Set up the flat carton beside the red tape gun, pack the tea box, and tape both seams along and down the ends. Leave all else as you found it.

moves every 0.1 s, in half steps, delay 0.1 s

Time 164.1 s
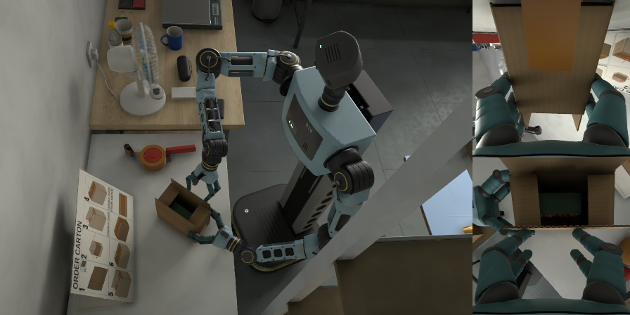C558 R500829409481594472417500555062t518461631i519539631m481540631r481460631e502752496 L502848386415500553447500415105t519560631i519439631m481439632r481561631e617812362

R465510448
R465504448
R468504449e508508448
R473510458i500499500
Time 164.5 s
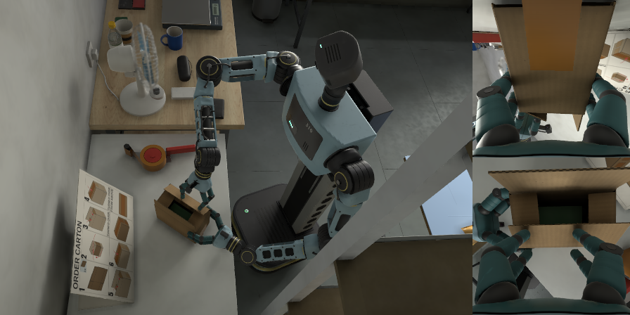C558 R495830401482594472417501555062t518461631i519539631m481540631r481460631e503754489 L502848386415500553447500415104t519561631i519440632m481440632r481562631e617812362

R478516468
R488518482r500500501
R493516490r500501501 Li500521503m499514502
R497496495m500499501
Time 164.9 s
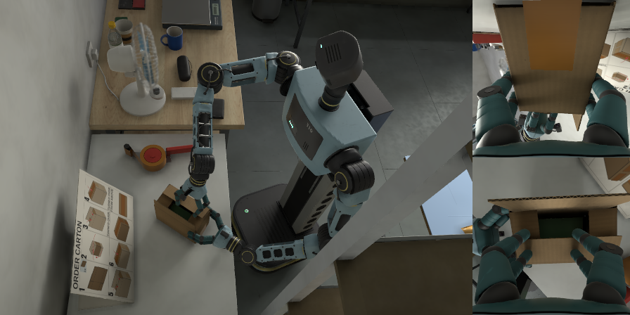C558 R491832396482594472417501555062t519461631i519539631m481540630r481460630e504755483 L502848386415500553447500415103t519561631i519441632m481440632r481562631e617812362

R499466498r500501501
R492436489
R479416470r500501501
R468422454e509470457
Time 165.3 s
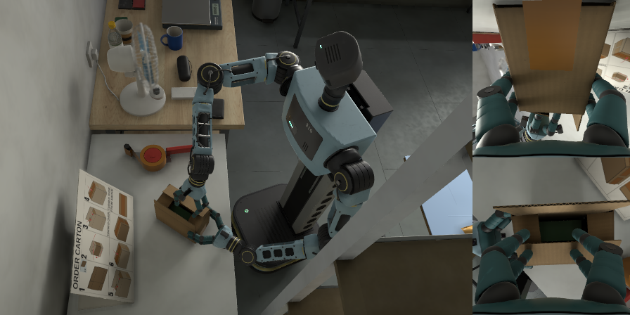C558 R490829394482594472417500555061t519461631i519539631m481539631r481461631e504754483 L502848386415500553447500415104t519560631i519441632m481441632r481562631e617812362

R463446443
R461470439
R461484439
R464500446r500499499
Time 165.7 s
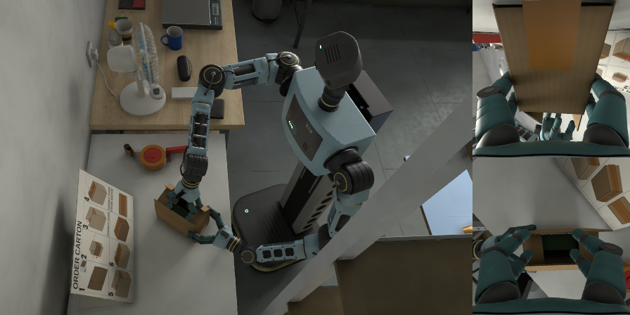C558 R484819386482594472417500555061t519461631i519539631m481539631r481462632e506751476 L502848386415500553447500415104t519560631i519440632m481440632r481561631e617813362

R472520456
R480538467
R488548482
R500540500
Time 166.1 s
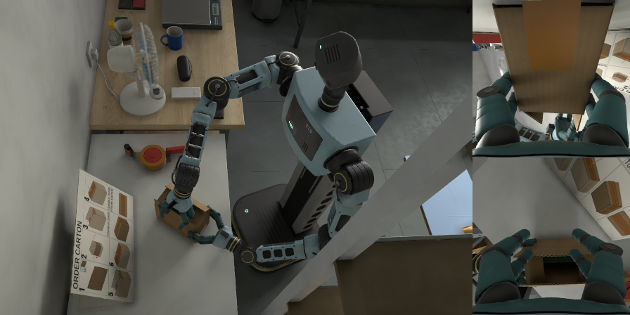C558 R479821378482594472417501555061t519461631i519539631m481539631r481461631e510755466 L502848386415500553447500415104t519560631i519440632m481440632r481561631e617813362

R515526524
R527512542
R532508551e472486554
R532514551
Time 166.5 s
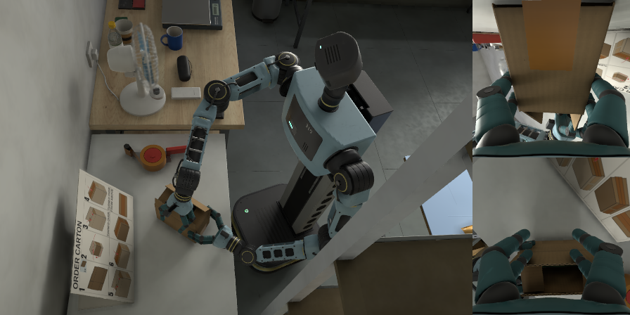C558 R480826379481594471417500555061t519461631i519539631m481539631r481461631e510757467 L502848386415500553447500415104t519560631i519440632m481440631r481561631e617813362

R529526546 Lm499516504
R527534538
R522542532r500500501
R517538523
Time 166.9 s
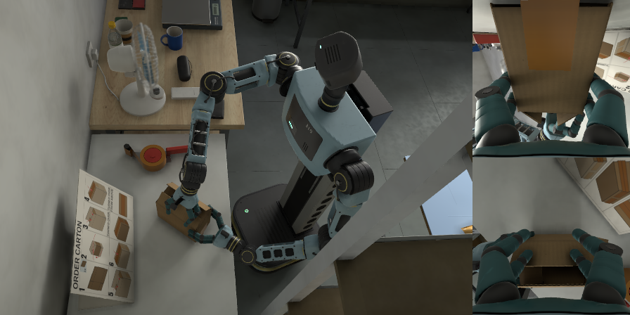C558 R484828385480594471417500556061t519461631i519539631m481539631r481461631e506756474 L503848386416500554446499416103t518558632i519438631m481438631r481559632e617813362

hold
R504502507
R501474502
R496444509t500503500i500496500m500497500r500504500
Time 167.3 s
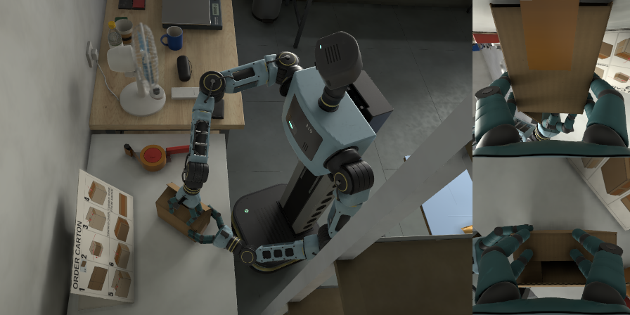C558 R486832388481594471417500556061t519461631i519539631m481539631r481461631e506757476 L503848386416500554446500416103t519558632i519439631m481438631r481559632e617813362

R491418525t500508500i500488499m500488499r500512499e487454527
R480412552t500514498i500479496m500479496r500522496
R465420582t500517497i500475494m500475494r500525494
R458440595t500495501i500507501m500506501r500494501
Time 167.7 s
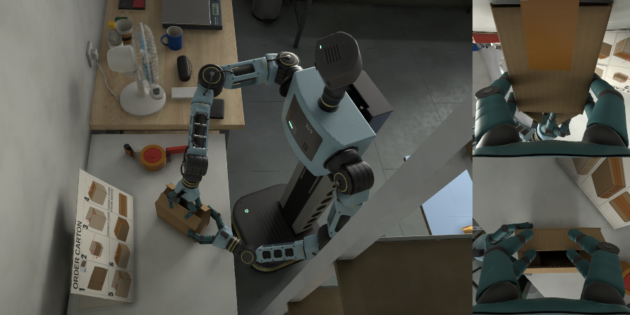C558 R485822391481594471417500556044t519468631i519529630m481530630r481470631e504751481 L502848386416500554446500416103t519558632i519439631m481438631r481559632e617813362

R458456591
R469470569m500517503r500483503
Rt500496500
R493492517
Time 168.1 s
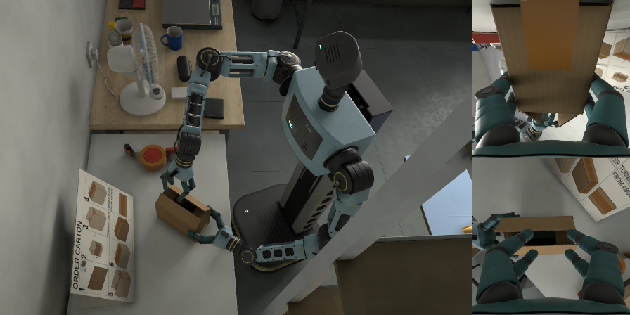C558 R478813405481594471417500556052t519465632i519533631m481533631r481468631e502747495 L502848386415500553447500415103t519558632i519439631m481438631r481559632e617813362

R498498505
hold
hold
hold
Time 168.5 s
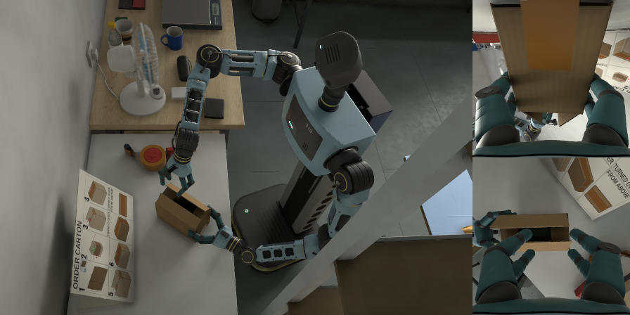C558 R477813407481594471417500555055t519464631i519536631m481536631r481465631e502747497 L502848386415500553447500415103t519558632i519439631m481438631r481559632e617813362

hold
R501502511501492502500i500499500m500499500r500501500
R500504521503482505500t500505499i500492499m500493499r500508499e501494518
R500508534503470510500t500503500i500497500m500497500r500502500
R499512544504460512500t500507499i500490499m500490499r500510499
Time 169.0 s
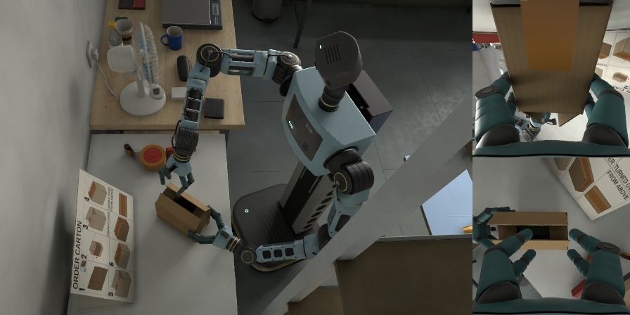C558 R477813408481594471414498551050t519466631i519533631m481533631r481468631e502747498 L502848386415500553447500415103t519558632i519439631m481438631r481559632e617813362

R497514549505454513500t500500501i500501500m500501500r500498500 Li500524504m499518504
R498514551505452513500t500499500i500502500r500498500
R498514551506452515500
R498514551506452515500
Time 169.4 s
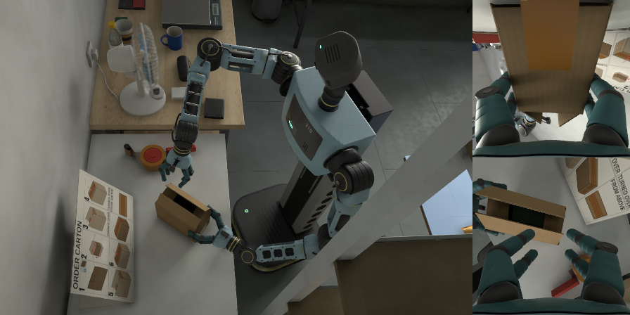C558 R476816416482593468404491528047t519468631i519531631m481531631r481469631e502747505 L502848386415500553447500415103t519558632i519439631m481438631r481559632e617813362

R498514551506452515500
R498512551508452514500
R498510551508452514500e509500538
R498508551510452515500e510492536
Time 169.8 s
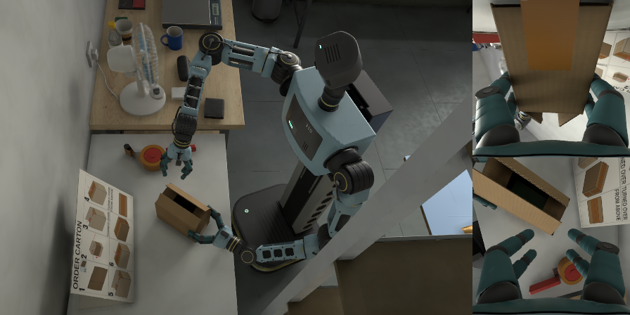C558 R475818424482593467402482501049t519467631i519532631m481533631r481467631e503748514 L502848386415500553447500415103t519558632i519439631m481438631r481559632e617813362

R498506551510454515500e511494537
R498504551513454516500
R498502551513454516500
R498502551515454515500
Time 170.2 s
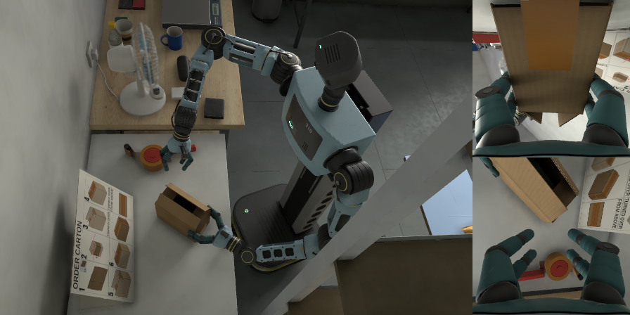C558 R475819432483593468407474474049t519467631i519532631m481533631r481467631e505747520 L502848386415500553447500415103t519558632i519439631m481438631r481559632e617813362

R500500550515454515500
R497500549516454517500
R499500548516454517500
R499500548516454517500
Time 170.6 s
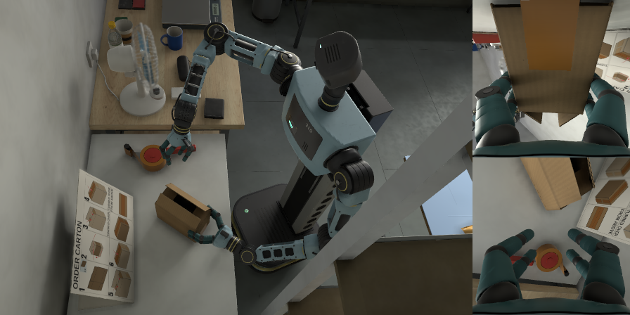C558 R474819440483594471420469449049t519467631i519532631m481533631r481467631e508747526 L502848386415500553447500415103t519558632i519439631m481438631r481559632e617813362

R497500549516456517500
R498502551515454515500
R498508551516454512500e514496526
R498512551516454509500e511496521 Le497500499
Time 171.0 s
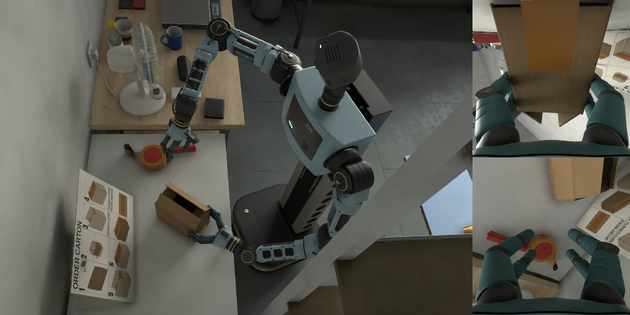C558 R473820449481595474439468428049t519467631i519532631m481533631r481467631e510747531 L502848386415500553447500415103t519558632i519439631m481438631r481559632e617813362

R498518551517454507500
R497524549518454504500
R497530549519452501500
R499536548518452499500
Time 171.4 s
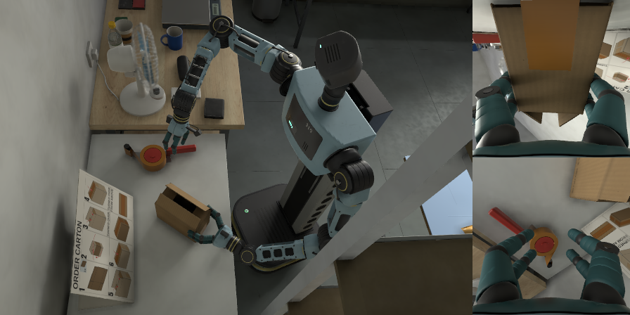C558 R473823457484596478461473412049t519467631i519533631m481533631r481467631e512747535 L502848386415500553447500415103t519558632i519439631m481439631r481559632e617813362

R499542548519454497500
R499544548520454496500
R496548548521454493500
R495550546521454493500
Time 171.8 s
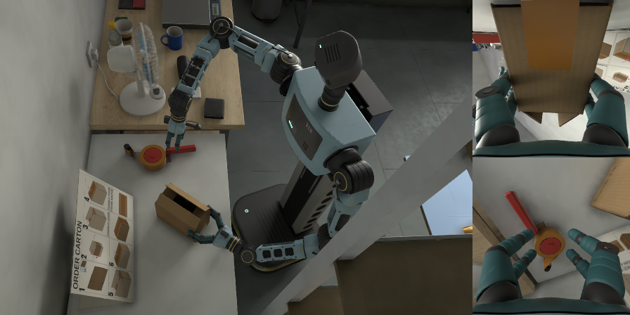C558 R472830465491598485486483402049t519467631i519533631m481533631r481467631e513749536 L502848386415500553447500415103t519558632i519439631m481439631r481559632e617813362

R498552547520454491500
R499550544520456491500e486506478
R498542539519462492500
R499534532516468496500
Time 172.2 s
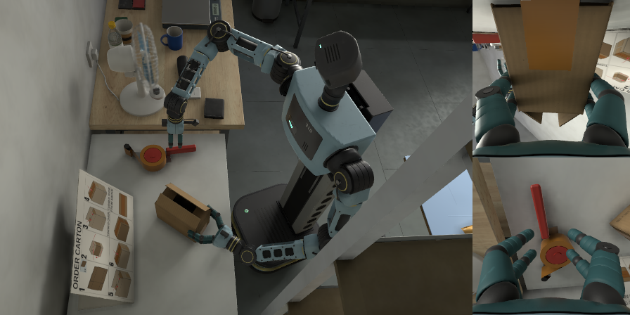C558 R471838473498600494511495401049t519467631i519533631m481533631r481467631e511751534 L502848386415500553447500415103t519558632i519439631m481439631r481559632e617813362

R500520521
R501510511506490499500
R502502504
Lt501489502m499519504
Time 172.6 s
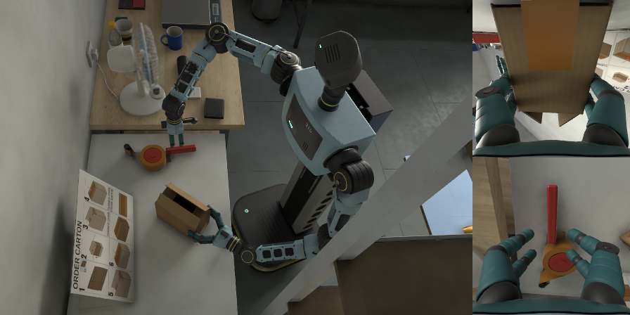C558 R471842476500600500522500402049t519467631i519533631m481533631r481467631e510751532 L502848386415500553447500415103t519558632i519439631m481439631r481559632e617813362

hold
hold
R502516499
R502538499
R502568499500498500500
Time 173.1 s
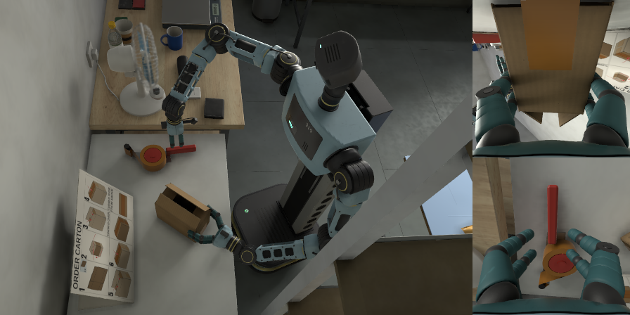C558 R471843476500600500522500403049t519467631i519533631m481533631r481467631e510752531 L502848386415500553447500415103t519559631i519439631m481439632r481560632e617813362

R504588498
R504590500
R504580500499498503500
R503562501
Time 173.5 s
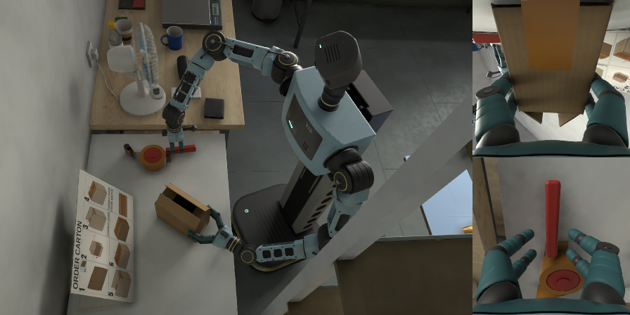C558 R471857476501600501523500403049t519467631i519533631m481533631r481467631e508757527 L502848386415500553447500415103t519559631i519439631m481439632r481560632e617813362

R502546499
R503528501
hold
hold
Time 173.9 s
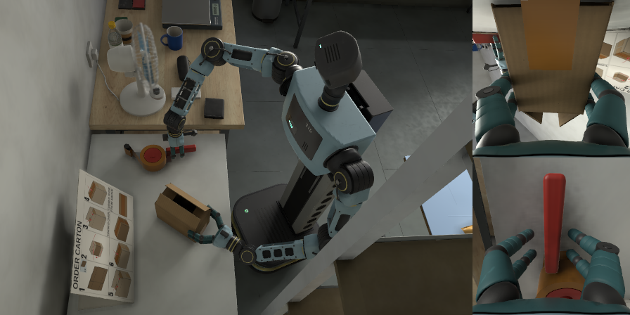C558 R471864476500600500524500403049t519467631i519533631m481533631r481467631e508762524 L502848386415500553447500415103t519559631i519439631m481439632r481560632e617813362

Rt500505500i500495500m500495500r500505500
hold
R502498499t500505500r500505500
Rt500505500i500495500m500496500r500505500
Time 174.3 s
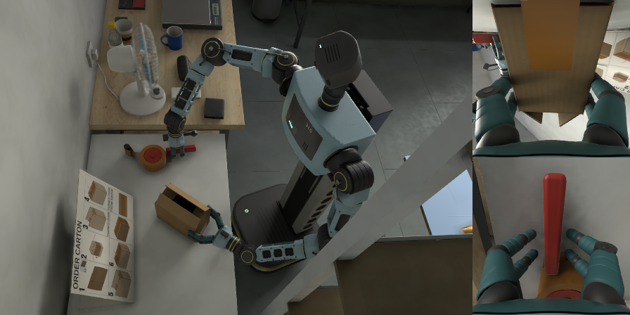C558 R471865476500600500524500403042t519471631i519529631m481529631r481471631e508762524 L502848386415500553447500415103t519559631i519439631m481439632r481560632e617813362

Rt500505500i500495500m500496500r500505500
Rt500505500i500495500m500496500r500505500
Rt500504500i500495500m500496500r500505500
Rt500504500i500495500m500496500r500505500
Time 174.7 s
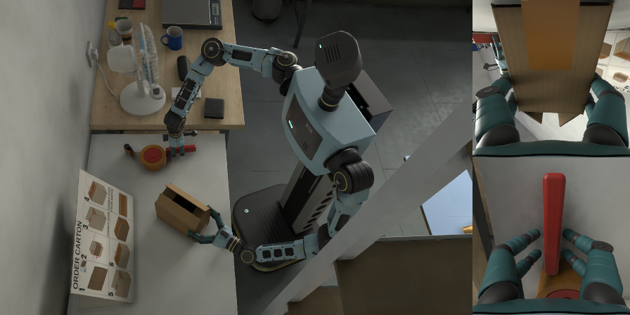C558 R471865476500600500524500403031t519477631i519524631m481525631r481476631e508762524 L502848386415500553447500415103t519559631i519439631m481439632r481560632e617813362

Rt500504500i500495500m500496500r500505500
Rt500504500i500495500m500496500r500505500
Rt500504500i500496500m500496500r500505500 Lt499488503
Rt500504500i500501500m500496500r500505500
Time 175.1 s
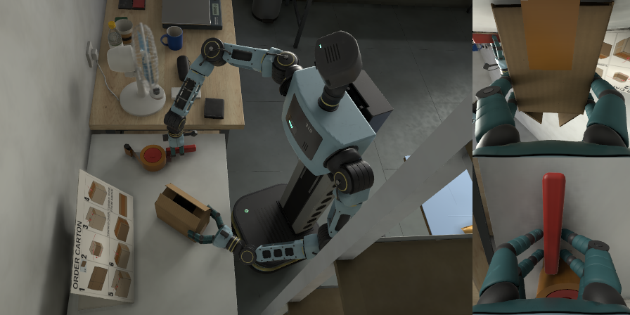C558 R471865476500600500524500403021t519482631i519519631m481521631r481482631e508762524 L502848386415500553447500415103t519559631i519439631m481439632r481560632e617813362

Rt500504500i500501500m500496500r500499500
Rt500499500m500496500r500499500
Rt500506498i500488496m500491497r500511496
Rt500519491i500469485m500472486r500530485
Rt500530483i500457471m500459472r500544470
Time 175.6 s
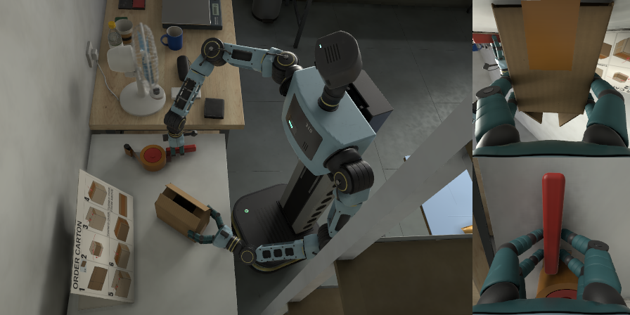C558 R471865476500600500524500403018t519484631i519518631m481517631r481483631e508762524 L502848386415500553447500415104t519559632i519440631m481439632r481560632e617813362

Rt500531480i500455466m500456467r500545465
hold
Rt500530481
Ri500455466m500456466
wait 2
R502480499e498486501 L504498498t500494501i500512502m500509502r500493501
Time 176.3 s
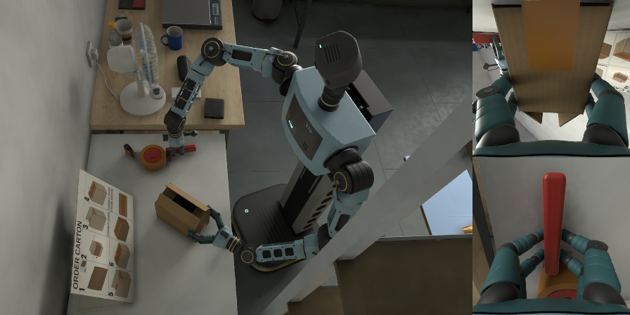C558 R471865476500600500524500403015t519486629i519517630m481516630r481485630e508762524 L502848386415500553447500415104t519559632i519440631m481439632r481560632e617813362

R502456499e501474511 L505498497t500501500i500501500m500499500r500501500
R503424489494502501500e504462525 Lt500502500i500498500m500498500r500502500
R506400477487504505500 Lt500504501i500496501m500496500r500504501
R509378461478508510500 Lt500510497i500490497m500490496r500510497
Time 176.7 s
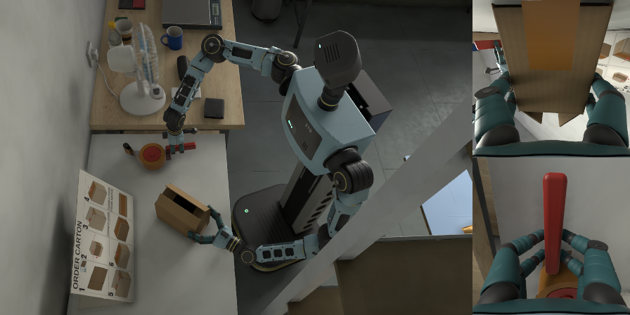C558 R471858475500600499523499403014t519487629i519517630m481516630r481485630e508759526 L502848386415500553447500415109t519562631i519437631m481436631r481563631e617812362

R510366447471510513500 L506498499t500512495i500488495m500488494r500512495
R511364440467510515500t500529483 L513492495i500492496m500492496r500508496
R511364435464510517500e531464545 L525486487t500503498i500496498m500497499
R511366435464512517500 L540478476r500500499
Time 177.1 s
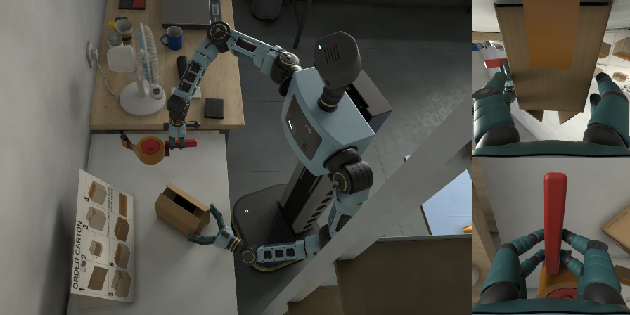C558 R472837467493599484518486403014t519487629i519517630m481516630r481485630e512752534 L503847386415500553447500415112t519574627i519427627m481426627r481573627e618813361

R512366434464512517500 L553472467m500501500
R513366436464512517500 L560468463
R512368434464512517500 L560468463497500504500t500494504i500508504m500509504r500494504
R513372432464514513500 L543476475477502517500t500489504i500514504m500512504r500490504e541492501
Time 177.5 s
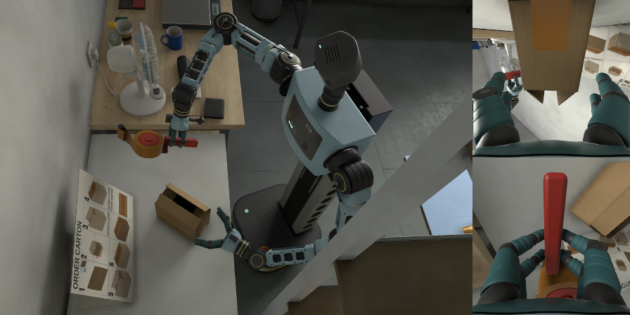C558 R474816456483593467514469406014t519487629i519517630m481516630r481485630e516747540 L511843380415501553447500415112t519573627i519426627m481427627r481572627e626810358

R512376425464514508500 L526486486454502532500t500488503i500514503r500490503e523506522
R511388419465518498500 L511494494424500550500t500489501i500511501m500511501r500489501e507516535
R510402413467520488500 L504498498403500561500t500488500i500513500m500513500r500486500e503518539
R510428413470522478500 L502500499390500570500t500488500i500512500m500512500r500487500
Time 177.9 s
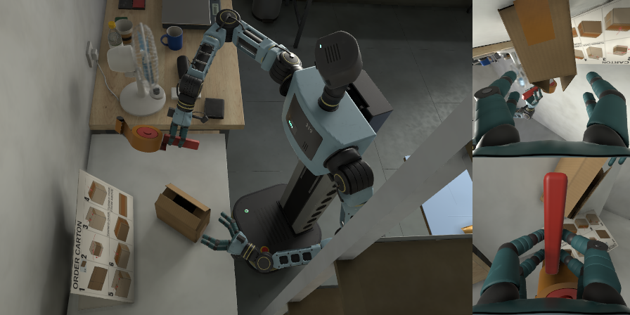C558 R475797443478584451506451413014t519487629i519517630m481516630r481485630e517744541 L515840378415500553450467420101t519559631i519441631m481441631r481560631e631810359

R509452416472522469500 L503500501385500573500t500488500i500512500m500512500r500487500
R508474423477520462500e469492451 L503500501381500575500t500488500i500512500m500512500r500487500
R507488428481520460500e470498448 L503500501380500576500t500488500i500512500m500512500r500487500
R504494432481518460500e473502449 L503498501380500576500t500488500i500512500m500512500r500487500
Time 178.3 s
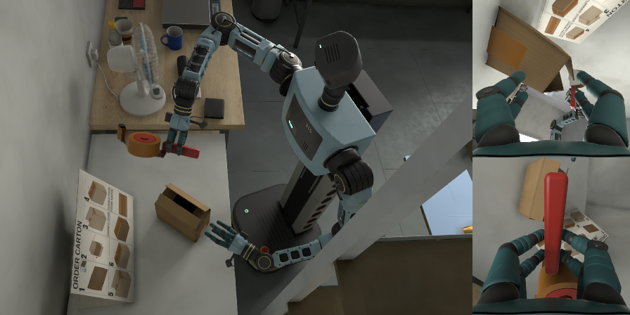C558 R476790429487580442485441421014t519487629i519517630m481516630r481485630e512742534 L515841378415500553475411462072t519543631i519456631m481455631r481545631e631813366

R503498435479520461500e476506451 L503500501380500576500t500488500i500512500m500512500r500487500
R502498440478522464500e480512459 L503498501381500578500t500488500i500512500m500512500r500488500
R499498444475524466500 L501498502381500578500t500490500i500512500m500512500r500488500
R496498450474524469500 L501498502381500578500t500495500i500505500m500505500r500495500
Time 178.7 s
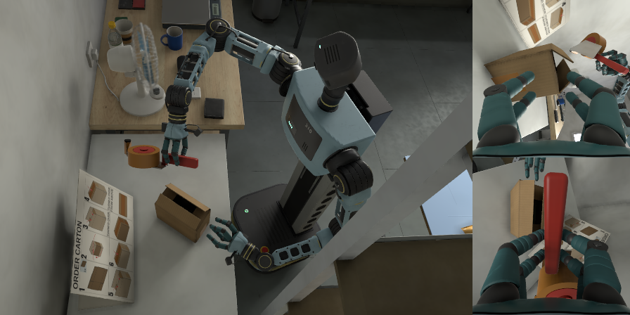C558 R477789418498575434462439431014t519487629i519517630m481516630r481485630e508743526 L515841378415500553517405528044t519529631i519469631m481468631r481531631e631815372

R492498455471526472500 L501500502380500576500t500497500i500505500m500505500r500495500
R489500458470528473500 L503500501385500573500t500497499i500504499m500504499
R489500463469530476500 L503498501395500566500t500494498i500509498m500509498r500491498
R487500468467530477500 L503498501412500556500t500498499i500503499m500503499r500497499
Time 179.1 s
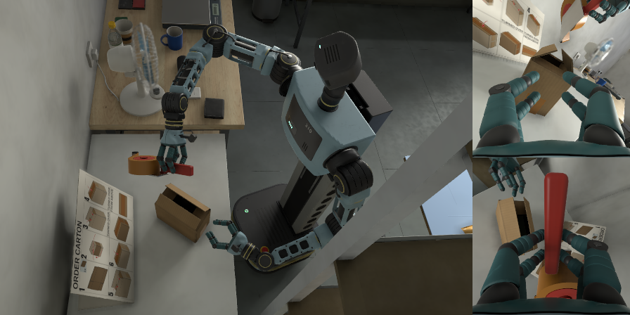C558 R475789410500564424442438447014t519487629i519517630m481516630r481485630e506747522 L515841378415500553547456576032t519524631i519475631m481475631r481525631e629817377

R483500473468530479500 L500494500430502542500t500501501i500499501m500500501r500500501e496498505
R480500479469530476500t500528484m500456465 L496474505450502518500i500497501m500498501r500503501
R476500485469530476500 L489450508465502494500t500502501
R475500491469530476500 L483426514473502476500
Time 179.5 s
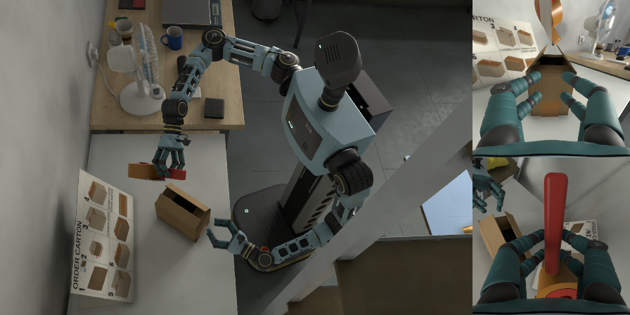C558 R472789405495550414426440469015t519487629i519517630m481516630r481485630e506751522 L515839378415504553553498585031t519524631i519477631m481476631r481523631e629817379

R472502499469530476500 L478410519478502467500
R471500504471530475500 L471402527478500464500
R466502509471528475500 L464406531479500466500
R464502513471528475500 L453428534484498475500
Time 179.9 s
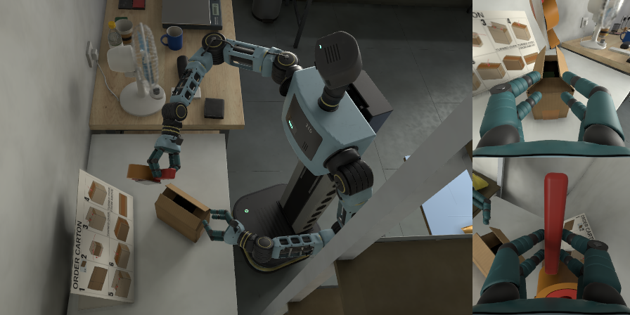C558 R467789404487536408414450492015t519487629i519517630m481516630r481485630e507757523 L510826382419526552554500584032t519524631i519476631m481476631r481524631e632813367

R462504518471528475500 L443456537489498483500
R462502523470528473500 L441488538
R461504530470528473500 L446514538
R460504535470528473500 L463538529
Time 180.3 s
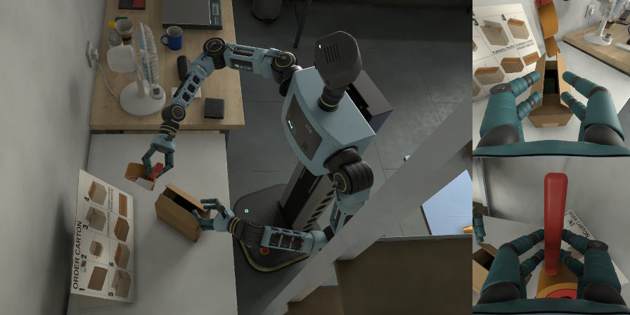C558 R460790407477523405407464513015t519487629i519517630m481516630r481485630e509765525 L501820387422537550553500585032t519524631i519476631m481476631r481524631e621812361

R458508541470528473500 L480552518
R457508546470528473500 L492556506500500500500
R457510550470530473500 L499554503
R454512554470530473500 L503546501
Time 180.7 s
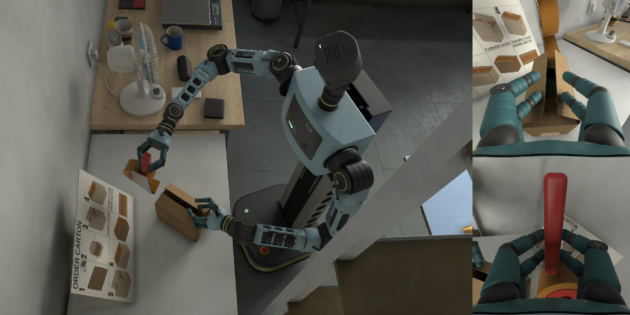C558 R453791413466512407407484532015t519487629i519517630m481516630r481485630e513775528 L497827390421537550554500584032t519524631i519476631m481476631r481524631e617813364

R452514555470528473500 L504538500
R452518555470528473500 L504530498
R457522550470526473500e544570490 Lm500498501r500502501
R477536533475520475500e544568481 Lm500497501
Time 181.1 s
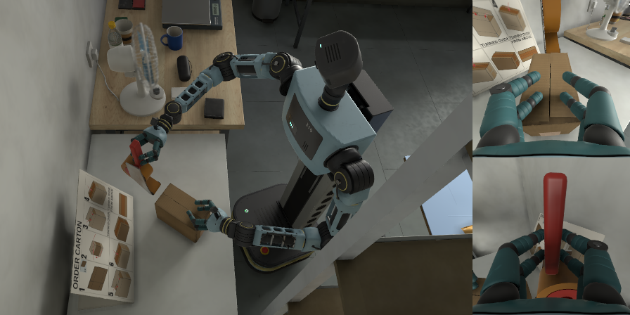C558 R445793423453503412412505547015t519487629i519517630m481516630r481485630e520785529 L497831390421537550554501584032t519524631i519476631m481478630r481522630e617814365

R496550514481512478500e540562476 Lm500496501r500503501
R506542499490506485500
Lm500495501r500504501
R504506495 Lr500504502
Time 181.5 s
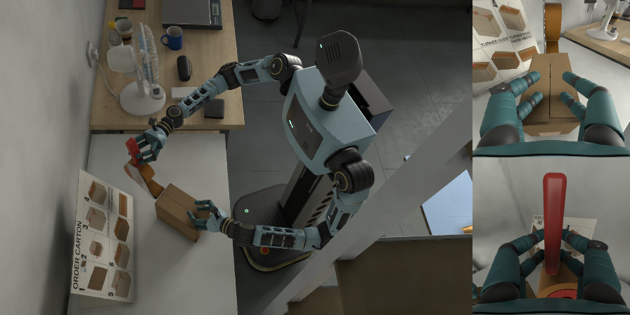C558 R443800426447500415417520552015t519486629i519517630m481516630r481485630e526795526 L497831390421536550553500585032t519524631i519476631m481478631r481522630e617814365

Rt500528484m500456463 Lr500505502
Lm500494501
Lr500506502
Lm500493502
hold
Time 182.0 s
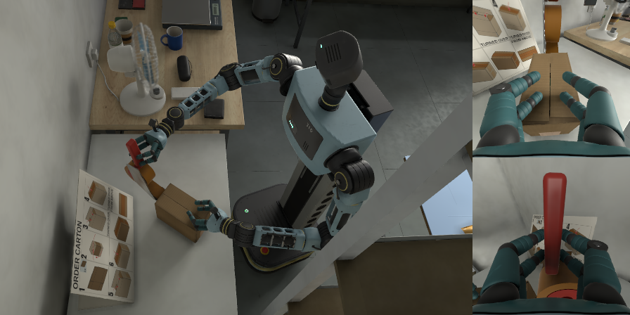C558 R443801425446500416417521552015t519486629i519517630m481516630r481485630e527795526 L497831390421536550553500585032t519524631i519476631m481477631r481522631e617814365

Lr500507502
Lm500493501r500507501
R501498497 Lm500492501
Lr500508501
hold
R501498497
Lm500492502r500508502
Lr500509502
hold
R505500493t500527485i500455465
R514502483500498500500 Lm500492501
R527502474499496498500 Lr500510502
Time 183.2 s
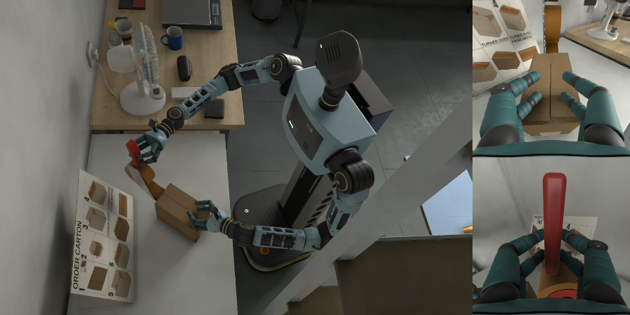C558 R443801425447500415417521552015t519486629i519517630m481516630r481485630e526795525 L497831390421536550553500585032t519524631i519476631m481476631r481523631e617814365

R539498470495498496500
R543494470494498494500 Lm500492501
R546490471495500491500
R539482475i500456467r500541468
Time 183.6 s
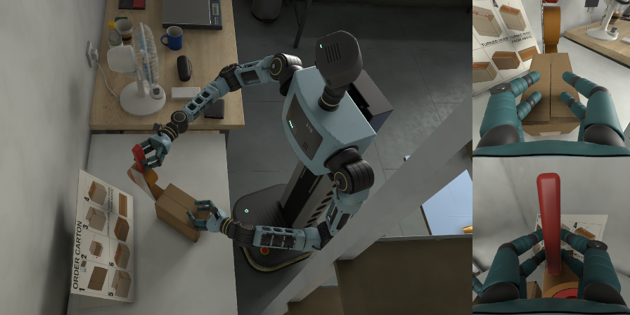C558 R449801421447500415417522551015t518485630i519516630m481519631r481488630e527796525 L497831390421537550553500585032t519524631i519476631m481476631r481523631e617814365

R527474483496500493500 Lr500511502
R516466491r500538470
R509458495 Lm500493501
R507454496
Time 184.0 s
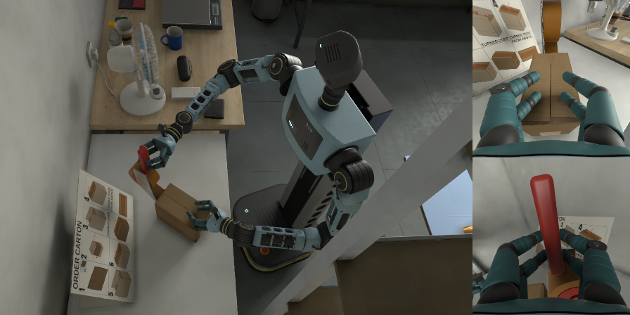C558 R452797419447500415417522552015t517485630i519516630m481521631r481490629e525793527 L497831390421537550553500585032t519524631i519476631m481475631r481523631e617814364

R506450494 Lr500512501
R510454493498498496500
R515462490502498504500 Lm500494501
R523470488507498510500i500457467m500451461r500537471 Lr500512502
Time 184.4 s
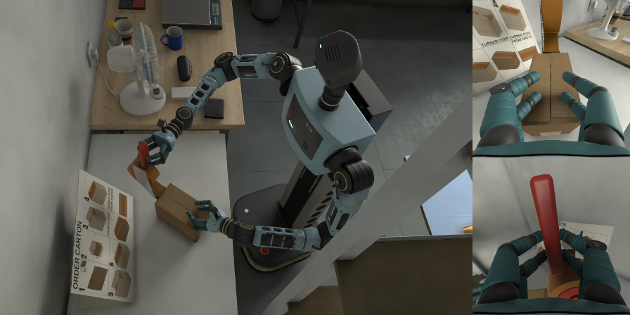C558 R452790418447500415417521552015t517485630i519516630m481521631r481490629e521786530 L497831390421537549553500585032t519524631i519476631m481476631r481523631e617814364

R527474483510500515500
R531476481512500518500
R534478479514500522500
R538480477515500524500
